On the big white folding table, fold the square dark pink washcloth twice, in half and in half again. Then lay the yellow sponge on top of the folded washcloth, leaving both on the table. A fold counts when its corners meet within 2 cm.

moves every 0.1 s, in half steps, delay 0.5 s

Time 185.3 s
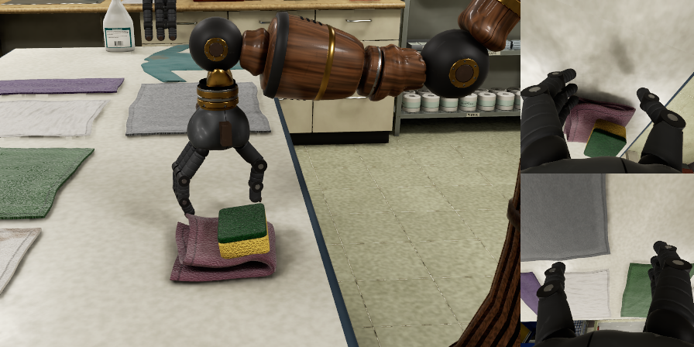C522 R453556578500600500508500400126t500425645i523574647m500574647r477574647e534526585 L488605471500600500596500529091t500555645i523447647m500447647r477447646e573555476

L498498488
L498498488
L499500489
L498500492
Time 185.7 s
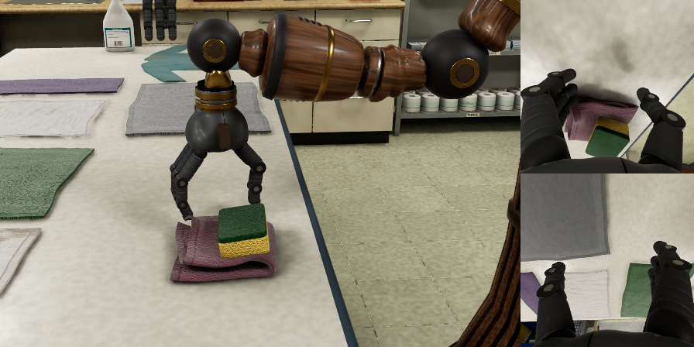C522 R453556578500600500508500400126t500425645i523574647m500574647r477574647e534526585 L487605468500600501596500529091t500555645i523447647m500447647r477447646e573555474

hold
hold
hold
hold
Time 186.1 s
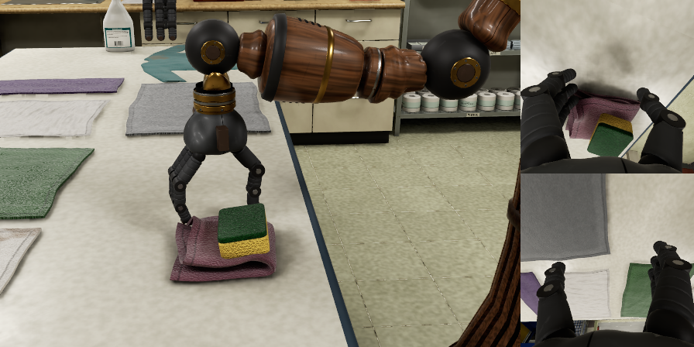C522 R453556578500600500508500400126t500425645i523574647m500574647r477574647e534526585 L487605466500600500596500529091t500555645i523447647m500447647r477447646e572554472

hold
L502500499
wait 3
L501500497
L502500495
L502500495
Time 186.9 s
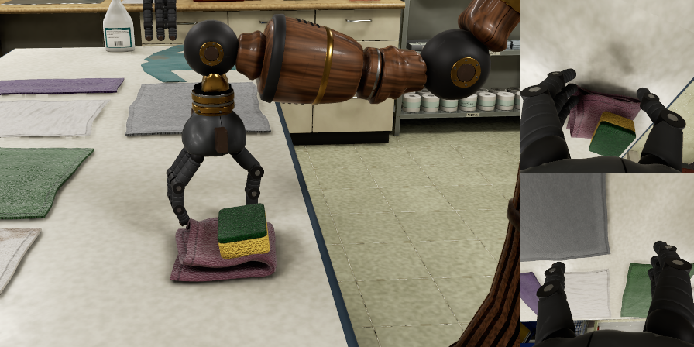C522 R453556578500600500508500400126t500425645i523574647m500574647r477574647e534526585 L487605465500600500596500529091t500555645i523447647m500447647r477447646e572554471

L502500495
hold
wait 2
L498498505
L497498513
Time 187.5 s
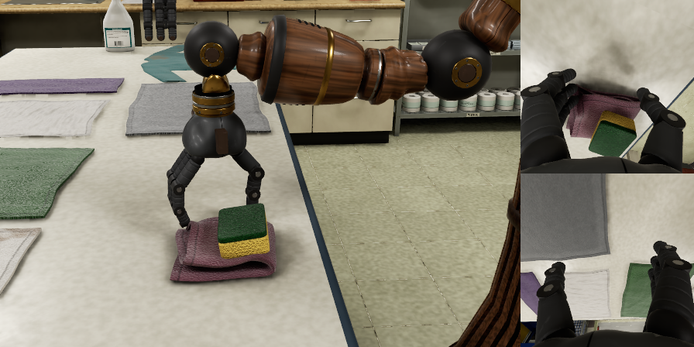C522 R453556578500600500508500400126t500425645i523574647m500574647r477574647e534526585 L487605464500600500596500529091t500555645i523447647m500447647r477447646e572554471

L497498515
L497496515
L497492520
L496486527
L494474537
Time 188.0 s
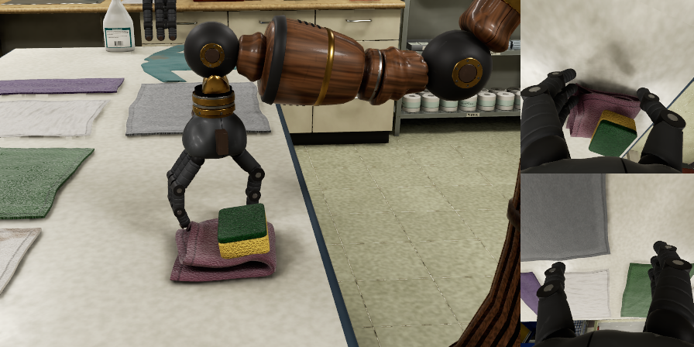C522 R453556578500600500508500400126t500425645i523574647m500574647r477574647e534526585 L487605464500600500596500529091t500555645i523447647m500447647r477447646e572554471

L495462547
L494456562
L493456569
L496466558
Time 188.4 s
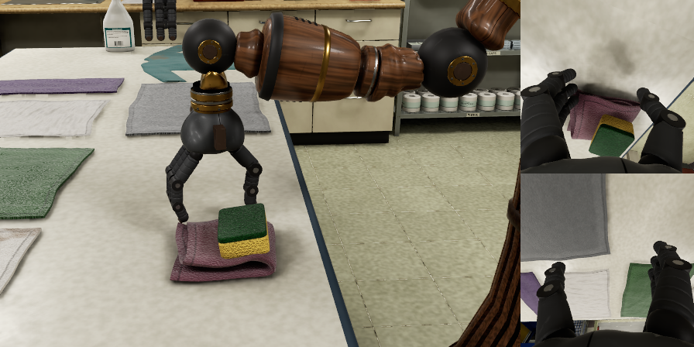C522 R453556578500600500508500400126t500425645i523574647m500574647r477574647e534526585 L486605468500600500596500529091t500555645i523447647m500447647r477447646e571554473

L499478537
L499488516
hold
hold
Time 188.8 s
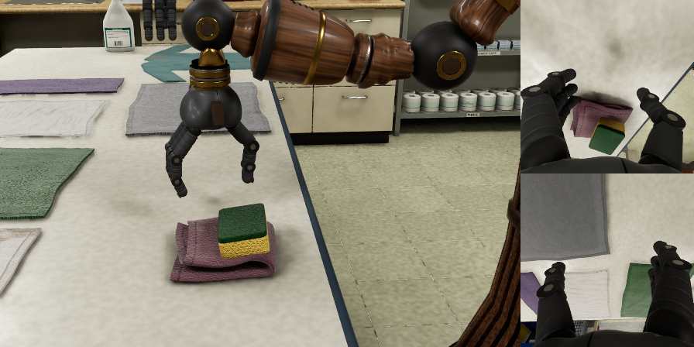C522 R453556578500600500508500400126t500425645i523574647m500574647r477574647e534526585 L484596480500600500596500529091t500555645i523447647m500447647r477447646e569551484

hold
L501500502
hold
hold
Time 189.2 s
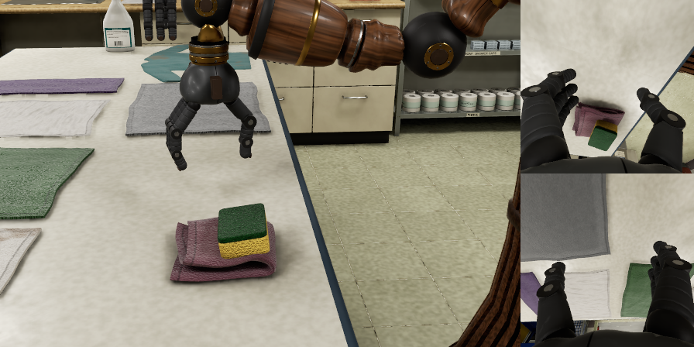C522 R453556578500600500508500400126t500425645i523574647m500574647r477574647e534526585 L484592487500600500596500529091t500555645i523447647m500447647r477447646e568550488

hold
hold
hold
hold
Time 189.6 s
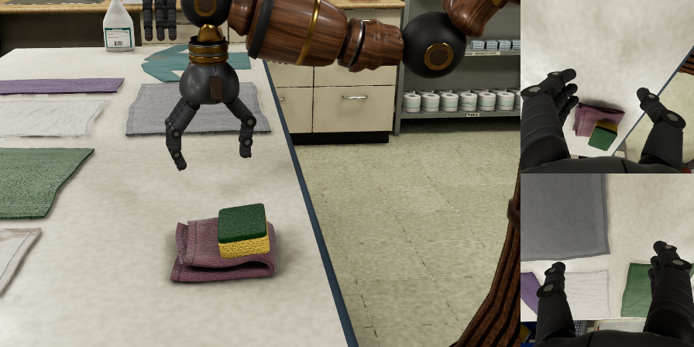C522 R453556578500600500508500400126t500425645i523574647m500574647r477574647e534526585 L484592487500600500596500529091t500555645i523447647m500447647r477447646e568550488

hold
hold
hold
hold
hold
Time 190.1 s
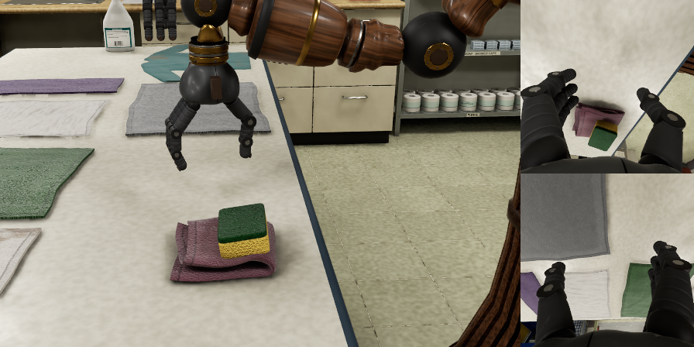C522 R453556578500600500508500400126t500425645i523574647m500574647r477574647e534526585 L484592487500600500596500529091t500555645i523447647m500447647r477447646e568550488

hold
hold
hold
hold
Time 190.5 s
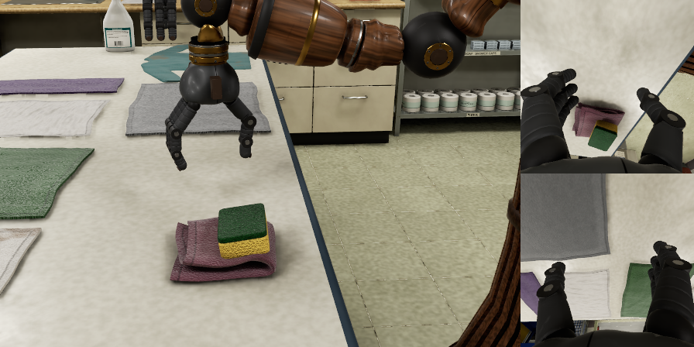C522 R453556578500600500508500400126t500425645i523574647m500574647r477574647e534526585 L484592487500600500596500529091t500555645i523447647m500447647r477447646e568550488

hold
hold
hold
hold
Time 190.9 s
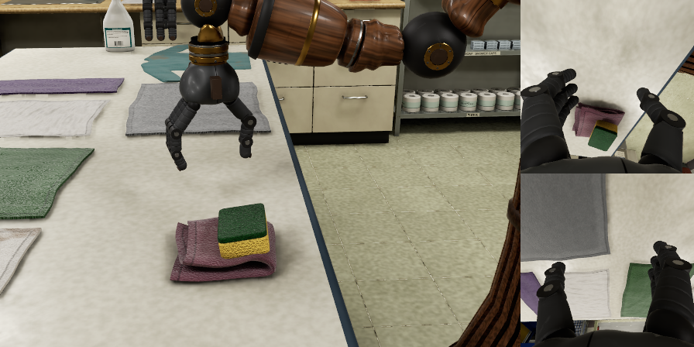C522 R453556578500600500508500400126t500425645i523574647m500574647r477574647e534526585 L484592487500600500596500529091t500555645i523447647m500447647r477447646e568550488

done
